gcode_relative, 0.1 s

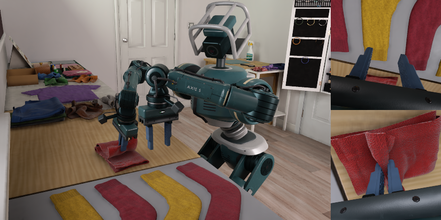R 509 19 860, 2 -29 -96, 5 -96 29, 8. L 491 263 963, -1 2 -100, 100 -6 -1, 46. Base. Camera 915 991 1337, -50 -81 -30, -85 52 1

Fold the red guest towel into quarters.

T1 G91 G1 X-0.2 Y5.3 Z-7.3 A-0.7 B0.0 C-0.1 S4.3
